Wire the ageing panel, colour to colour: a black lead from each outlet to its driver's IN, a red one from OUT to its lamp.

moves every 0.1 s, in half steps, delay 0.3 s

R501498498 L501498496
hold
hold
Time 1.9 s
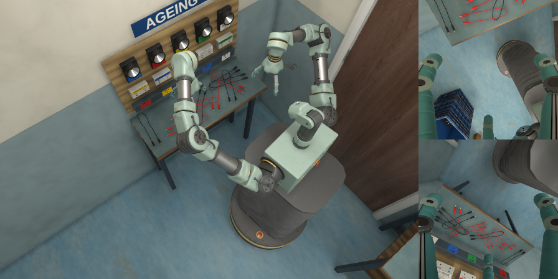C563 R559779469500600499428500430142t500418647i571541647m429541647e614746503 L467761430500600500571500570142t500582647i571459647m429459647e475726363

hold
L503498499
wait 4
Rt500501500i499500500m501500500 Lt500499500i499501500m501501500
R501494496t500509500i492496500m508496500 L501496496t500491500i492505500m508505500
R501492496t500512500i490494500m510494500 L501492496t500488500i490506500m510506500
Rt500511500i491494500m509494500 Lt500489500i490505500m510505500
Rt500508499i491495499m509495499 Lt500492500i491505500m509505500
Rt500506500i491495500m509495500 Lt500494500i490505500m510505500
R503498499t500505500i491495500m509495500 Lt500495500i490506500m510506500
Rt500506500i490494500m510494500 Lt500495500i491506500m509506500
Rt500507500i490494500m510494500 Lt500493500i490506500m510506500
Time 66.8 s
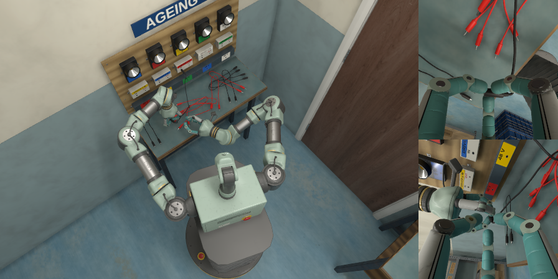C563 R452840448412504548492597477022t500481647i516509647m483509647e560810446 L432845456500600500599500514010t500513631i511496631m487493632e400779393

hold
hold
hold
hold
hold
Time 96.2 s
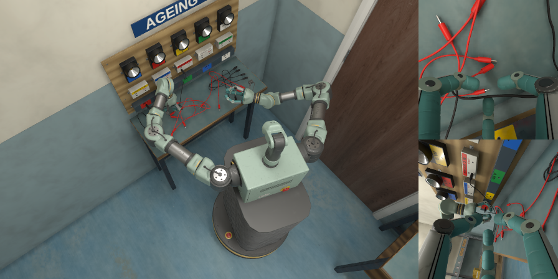C563 R512842497403500525494597477022t500481646i516509646m483510647e633813473 L428859482498600507413502451029t500523633i519488633m481489632e423801407

L501544498495526482500
L501534498499516489500
L501520498t500494500i496503500m504502500
L501508496
Lt500494500i496503500m504502500
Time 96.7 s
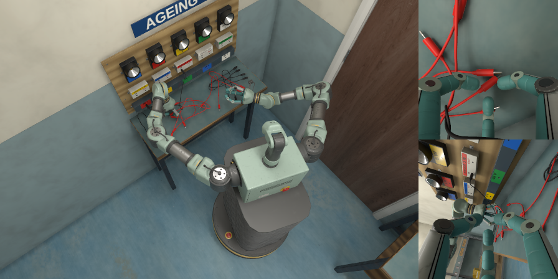C563 R512842497403500525494597477022t500481646i516509646m483510647e633813473 L428871482513599502406513470029t500523633i519488633m481489632e425808410

L503498497t500496500i495503500m504502500
L503498499t500496500i495503500m504502500
Lt500496500i495503500m504503500
Lt500495499i495503499m504503500
Lt500499498i498501498m502501498
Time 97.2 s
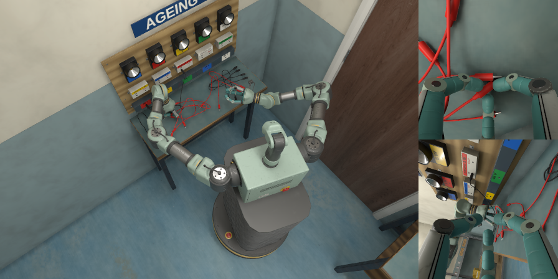C563 R512842497403500525494597477022t500481646i516509646m483510647e633813473 L428872482514599503405514471016t500516633i514492633m486492633e425809409

Lt500497496i494503495m506503495
Lt500495495i490505492m510505492
Lt500494496i489505492m511505492
Lm510504493
Lt500496498
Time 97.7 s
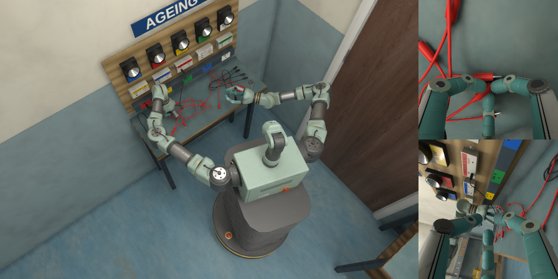C563 R512842497403500525494597477022t500481646i516509646m483510647e633813473 L428872482514599503405514471009t500512631i511495632m488494632e425809410

Lt500497499m511503493
Li489503492
hold
hold
hold
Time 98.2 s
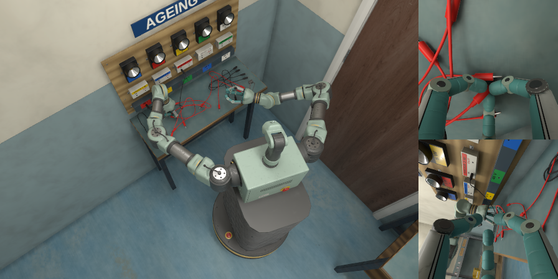C563 R512842497403500525494597477022t500481646i516509646m483510647e633813473 L428872482514599503405514471007t500510630i511496632m488494632e425809410

hold
L503496497
Lt500498499i488502492
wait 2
Lm512502492
hold
L501496496i487502491
L499494491499492502500t500499500
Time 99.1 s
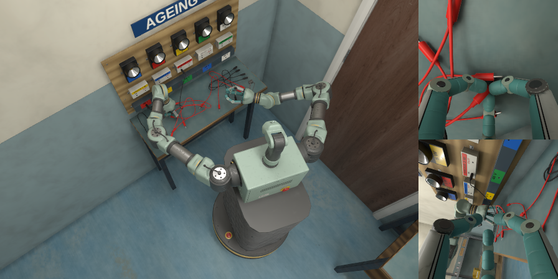C563 R512842497403500525494597477022t500481646i516509646m483510647e633813473 L429872482514599503405514471007t500510630i511495632m488494632e425809409

L495492482497484503500
L491490470496468505500
L488488458496456505500
L486490450496444507500
L488494446493440508500
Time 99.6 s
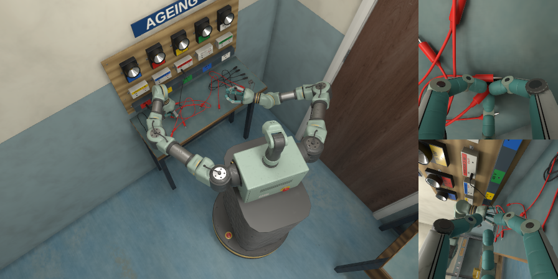C563 R512842497403500525494597477022t500481646i516509646m483510647e633813473 L428872480512599502408512463007t500510630i511495632m488494632e424808407

L488498446493438508500t500500501
L490500446493438508500t500495497i489505492m511505493
L490502446493440508500
L491504447493444508500
L494510454496456507500i488505492m511505493
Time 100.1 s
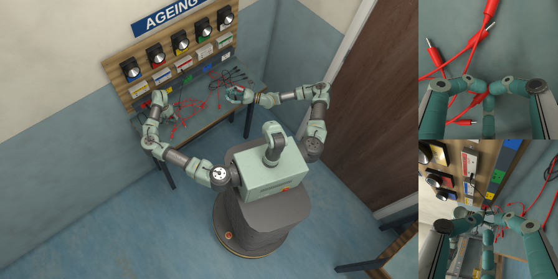C563 R512842497403500525494597477022t500481646i516509646m483510647e633813473 L425871469505600502432505427007t500510630i511495632m488494632e417809397

L495514463497470503500
L496514474
L497512482
L499506489t500500499i493502495m507502495
L502500494t500504502i499499498m503500498
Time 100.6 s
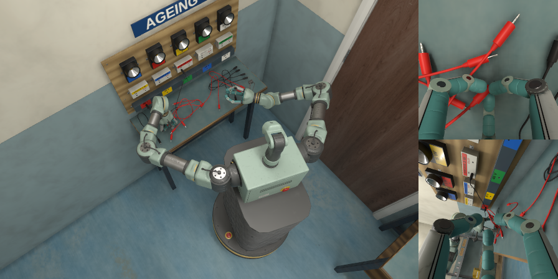C563 R512842497403500525494597477022t500481646i516509646m483510647e633813473 L423873461500600500456500410007t500510630i511495632m488495632e415810391

L501494496t500516504i510493500m491493500
L503492497t500524505i519487502m482487502
L503488499501500503500t500523508i527483509m474483509
L503486499t500516508i520488509m476485509
L500484500i508495506m482489507
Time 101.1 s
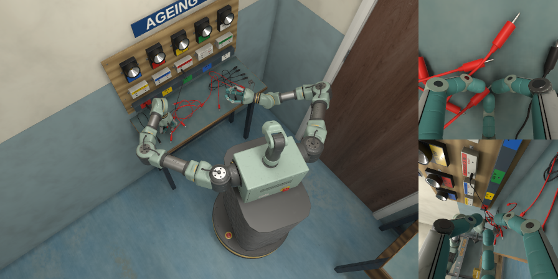C563 R512842497403500525494597477022t500481646i516509646m483510647e633813473 L422874459501600499456500410028t500523633i519490633m481489632e414810389

L499486502i499501501m490494503
L497486503i497502500m496498502
L496486507m501501501
L496484507m504503500
L495484509m506504499
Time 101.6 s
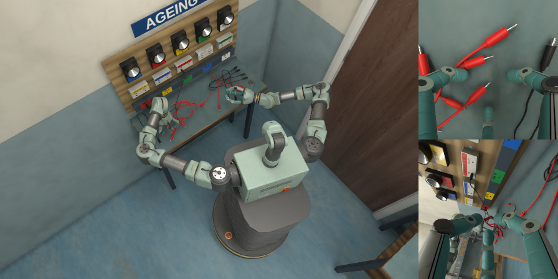C563 R512842497403500525494597477022t500481646i516509646m483510647e633813473 L422872459500600499456499410071t500538641i535480641m455473643e414809389

L495484509m507504499
L493482508m507504499
L493480508m506504499
L493474508m505503499
L495470509
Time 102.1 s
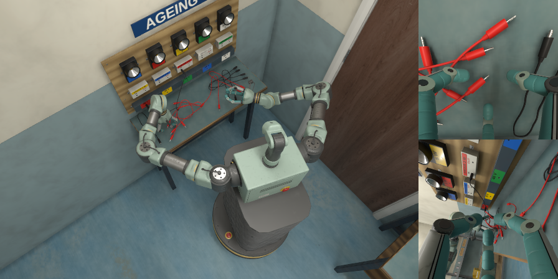C563 R512842497403500525494597477022t500481646i516509646m483510647e633813473 L421869462500600500456499410065t500539641i534480641m462478642e415808391

L496466507m502502499
L496452507
L493438508
L496424507m500499500
L498420506m499499500
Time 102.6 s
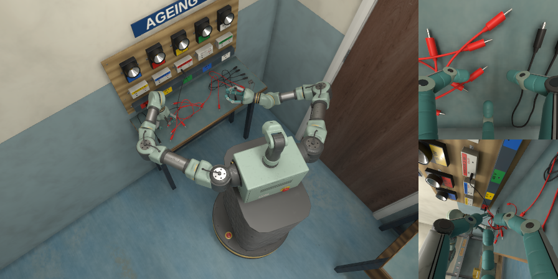C563 R512842497403500525494597477022t500481646i516509646m483510647e633813473 L419863464500600500457500410061t500539641i534480641m467481641e415804393

L499418502
L500420500m498499500
L500432500
L503450499
L503472499
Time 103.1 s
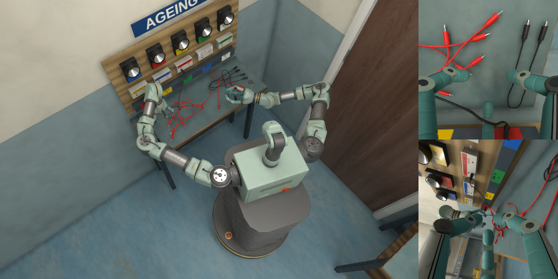C563 R512842497403500525494597477022t500481646i516509646m483510647e633813473 L418847465500600500456500410062t500539641i534480641m467480641e416795395

hold
Lm500501500
hold
Lm501501500
hold
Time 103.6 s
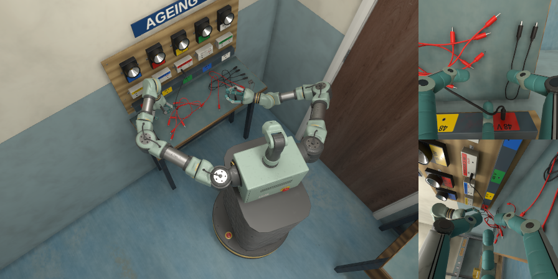C563 R512842497403500525494597477022t500481646i516509646m483510647e633813473 L418841465500600500456499410063t500539641i534480641m465480641e417792395

hold
hold
L503494499507500504500m502501500
L503494499515500511500
L501494498529500522500
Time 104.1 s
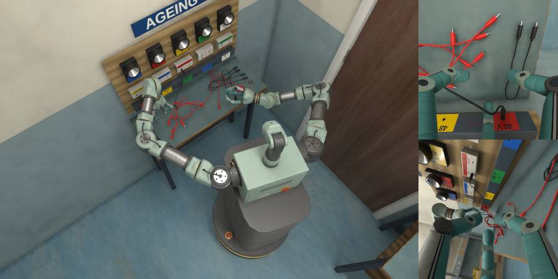C563 R512842497403500525494597477022t500481646i516509646m483510647e633813473 L418841465500600500456500410062t500539641i534480641m465480641e417792395

L501494496539500529500m501500500
L501492496548500534500
L503492497551500537500m501500500
L503490499551500537500
L504488499548500534500
